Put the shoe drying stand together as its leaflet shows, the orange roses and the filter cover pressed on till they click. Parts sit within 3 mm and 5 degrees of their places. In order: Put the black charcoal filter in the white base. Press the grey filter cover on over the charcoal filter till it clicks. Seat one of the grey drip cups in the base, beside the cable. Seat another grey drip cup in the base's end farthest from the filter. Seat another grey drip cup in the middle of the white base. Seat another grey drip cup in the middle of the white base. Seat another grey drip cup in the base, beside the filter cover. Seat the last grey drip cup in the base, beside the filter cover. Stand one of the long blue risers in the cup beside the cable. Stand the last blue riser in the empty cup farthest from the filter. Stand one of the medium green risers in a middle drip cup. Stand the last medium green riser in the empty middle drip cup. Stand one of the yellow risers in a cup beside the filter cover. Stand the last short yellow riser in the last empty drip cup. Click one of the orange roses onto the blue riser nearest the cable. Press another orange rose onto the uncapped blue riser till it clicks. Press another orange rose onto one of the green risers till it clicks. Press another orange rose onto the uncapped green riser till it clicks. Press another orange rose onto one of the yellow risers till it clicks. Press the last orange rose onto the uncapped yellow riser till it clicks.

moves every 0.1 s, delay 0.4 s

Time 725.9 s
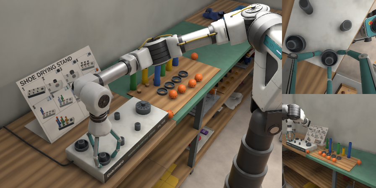C535 R460712439500600501574500432066t500461699i534520699m466521699e514635510

R502472500500499500500t500494500i505503500m495502500
R504456506500497500500i505502500
R509451515501493500500
R516456530501487500500
R522466543500481499500
R527476553500477499500
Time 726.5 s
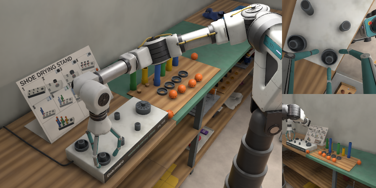C535 R460707439500600500574500433080t500453699i540523699m460523699e513632512

R529482557500475499500
R529486557500475499500
R529488556501475499500
R529490556501475499500
R529492556501475499500
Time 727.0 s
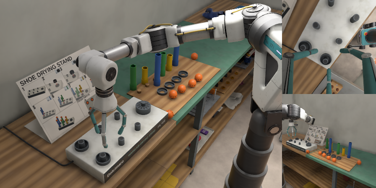C535 R467691454500600500587501451082t500452699i541524699m459523699e515628532

R530495556500475499500
R529497557500475499500
R530499557500475499500
R529500557501475499500
R530502557501475500500
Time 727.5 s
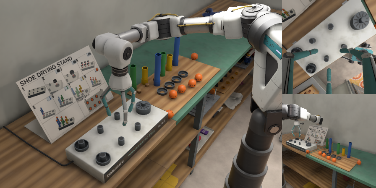C535 R479687477500600501599501484082t500452699i541524699m459523699e524625556

R529503557500475500500
R530505557500475500500
R529507557500475499500
R529508557501475499500
R529510557501475499500
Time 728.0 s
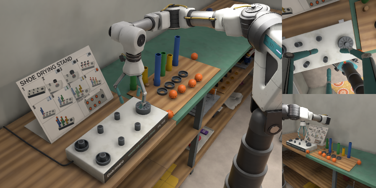C535 R491686501499600501598501520082t500452699i541524699m459523699e541622577

R529511556500475500500
R529513555500474500500
R528515555500474500500
R528517555500475500500
R528519555500475500500
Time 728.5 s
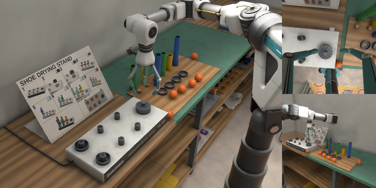C535 R503689525500600501585500553082t500452699i541524699m459523699e563615593

R528521554500475500500
R528522554500475500500
R527525553500475500500
R525534549500477500500
R521542541500481500500
